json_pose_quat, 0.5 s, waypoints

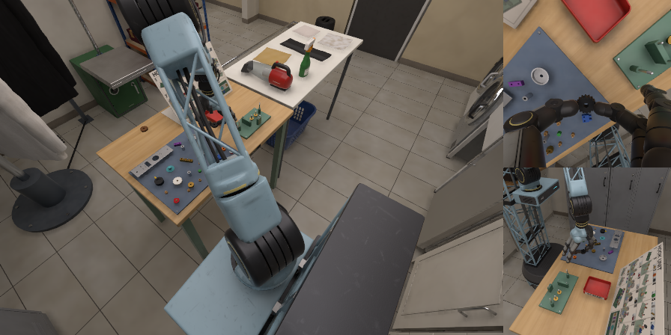R 614 -395 112, 0 0 -100, -71 -70 0, 23, tips 0 -26 158, 30 100 173, 0 21 160, -30 102 173. Base. Camera -16 145 863, 36 -47 -81, -80 -60 0
{"arm": {"position": [0.614, -0.395, 0.112], "rotation": [0.001, 0.923, -0.385, 0.002], "gripper": 0.023, "thumb": [0.000, -0.026, 0.158], "index": [0.030, 0.100, 0.173], "middle": [0.000, 0.021, 0.160], "ring": [-0.030, 0.102, 0.173]}, "base": [0.000, 0.000, 0.000]}

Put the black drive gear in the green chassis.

{"arm": {"position": [0.586, -0.545, 0.121], "rotation": [0.000, 0.921, -0.388, -0.002], "gripper": 0.008, "thumb": [0.000, -0.023, 0.157], "middle": [0.000, 0.016, 0.157], "ring": [-0.030, 0.100, 0.174]}}
